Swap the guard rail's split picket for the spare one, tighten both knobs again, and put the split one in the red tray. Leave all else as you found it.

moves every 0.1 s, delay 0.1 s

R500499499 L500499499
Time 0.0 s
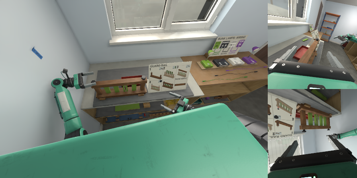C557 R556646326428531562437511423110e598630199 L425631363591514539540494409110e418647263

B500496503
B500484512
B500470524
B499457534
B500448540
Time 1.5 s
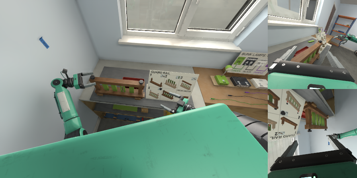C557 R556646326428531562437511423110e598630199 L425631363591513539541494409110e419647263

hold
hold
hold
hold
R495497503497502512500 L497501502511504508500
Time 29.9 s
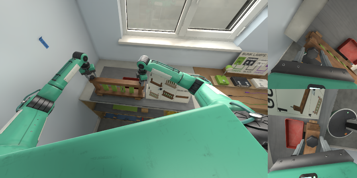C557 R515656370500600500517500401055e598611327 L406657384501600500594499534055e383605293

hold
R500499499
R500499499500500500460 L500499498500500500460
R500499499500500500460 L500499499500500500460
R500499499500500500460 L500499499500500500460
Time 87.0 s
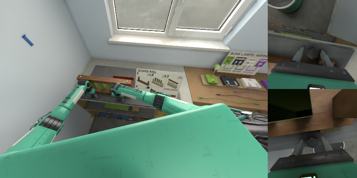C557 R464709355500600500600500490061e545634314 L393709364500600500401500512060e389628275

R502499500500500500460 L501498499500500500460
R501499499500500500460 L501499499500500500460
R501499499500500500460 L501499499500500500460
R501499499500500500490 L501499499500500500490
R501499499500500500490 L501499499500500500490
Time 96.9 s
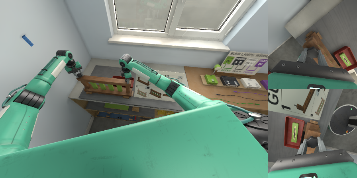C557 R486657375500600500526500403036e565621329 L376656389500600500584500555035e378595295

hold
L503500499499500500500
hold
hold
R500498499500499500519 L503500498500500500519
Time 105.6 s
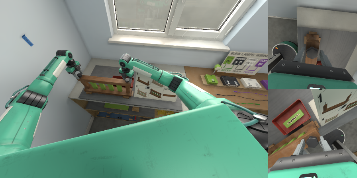C557 R486656375501600500592500460055e569613335 L376656389501600500510500599054e380597295

R501499499500446500500 L500499499500447501500
R501499499500447500500e504483510 L501498499500447500500
R501499499499448500500 L502499498500447500500
R501498500499448500500 L502499498500447500500
R501499499500446501500 L501499499500446500500
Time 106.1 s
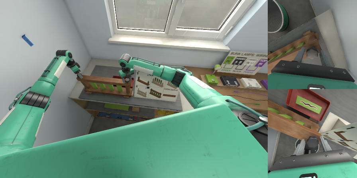C557 R486656375501600500588499548055e572604340 L376656389500600500428500569054e382600295

R500499499500447501500 L501498499500447501500
R501499498500446500500 L501498498500446501500
R501498499500447500500e499485507 L501499499500447500500e508501504
R501499499500446500500 L501499499500447500500
R500499499500447500500 L500498499500447500500
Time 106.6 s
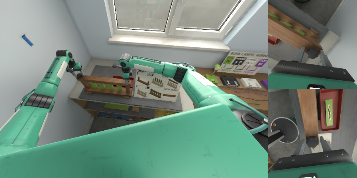C557 R486656375500600500496500600055e573598343 L376657389500600500406500466054e385603295

R501499499500448500500 L501499498500447500500
R501499499500447500500 L501498498500446500500
R501499499500447500500e499488505 L502499499500447501500
R501499499500446501500 L501499499500446501500
R501499499500446501500 L501498499500446500500e508500504
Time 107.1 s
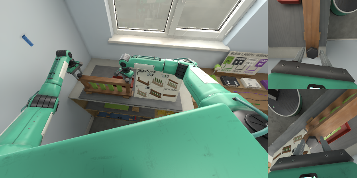C557 R486656375501600500414501551055e574592346 L376657389500600500478500402054e389606296

R500499499500446500500 L501498499501446500500
R500499499500446500500 L500498498500447501500
R500499499500447500500 L501499498500447500500
R501499499500451501500e498491503 L502499499500451500500
R501499499500469501500 L501499499500469501500
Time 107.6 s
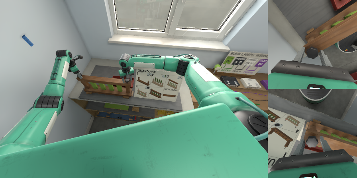C557 R486657375501600500411501454055e574587347 L376657389501600500571500429054e393609297

R501498499500489500500 L501498499500489501500
hold
hold
R500499499500501500460 L500499498500501500460
R501499499500501500460 L501499498500500500460
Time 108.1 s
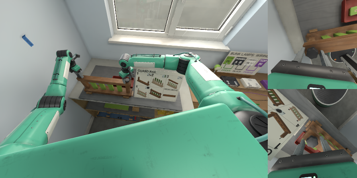C557 R486657375500600500427500431055e573585348 L376657389500600500588500452054e395610297

R501499499500500500460 L501499499500500500460
R501499498500500500490 L501499499500500500490
R501499498501504500490 L501499499501504500490
R501499498500522500490 L501499499501523500490
R501500498500542500500 L501499499500542500500
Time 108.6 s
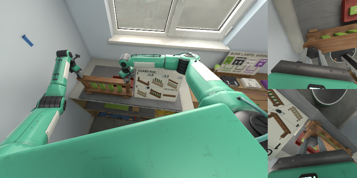C557 R486657375500600500425500433036e573585348 L376657389500600500586500450036e395610297

R501500498500552500500 L501499499500552500500
R500500498500554500500 L501499499500554500500
R500500498500554500500e498508498 L501499499500553499500e491490502
R500500498500554500500 L501499499500553499500
R500500498500554500500 L501499499500554500500
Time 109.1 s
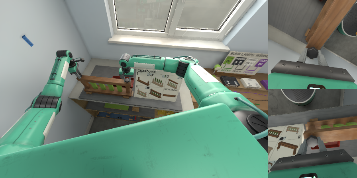C557 R486656375500600500401500517036e574590346 L376657389500600500514500401036e390607296

R500500498500555500500 L501499499500554500500
R499500498500554500500 L501499499500553500500
R499500498500554500500 L501499499500553500500
R499500499500553500500e495510496 L501500499500553500500
R499500499500553500500 L501500499500553500500
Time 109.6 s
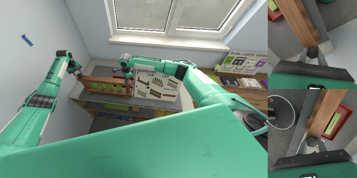C557 R486656375500600500462500593036e574596344 L376656389500600500423500436036e386604296

R499500499500555500500 L501500499499554500500
R499500499500555500500 L501500499499554500500
R499500500500554500500 L501500499500554500500
R499500500500553500500e494511495 L501500499500553500500
R499500500500554500500 L501500499500553500500
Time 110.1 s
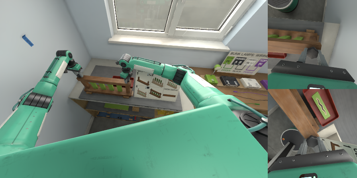C557 R486657375500600500558500582036e573603341 L376657389500600500405500531036e383601296

R499500500500554500500 L501500499500553500500
R499500500500554500500 L501500499500553500500
R500500500500555500500 L500500499500554500500e497490504
R500500500500554500500e492513493 L500500499500553500500
R500500500500555500500 L500500499500554500500
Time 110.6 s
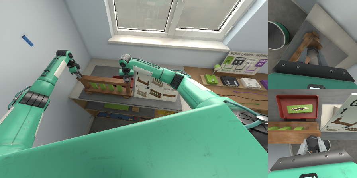C557 R486657375500600500600500506036e570610337 L376657389500600500465500594036e380598296

R500500500500553500500 L500500499500553500500
R501500500500554500500 L500500499500554500500
R501500500500554500500e490514490 L500500499500554500500
R501500500500550500500 L500500499500550500500
R501500500500532500500 L500500499500531500500
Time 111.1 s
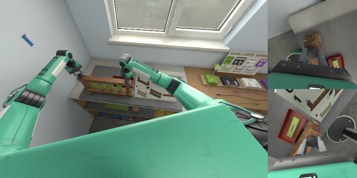C557 R485657375501600500549500413036e566618332 L376657389500600500568500573036e379595296

L500500499500511500500
hold
hold
R502500499500500500519 L500500499500500500519
hold
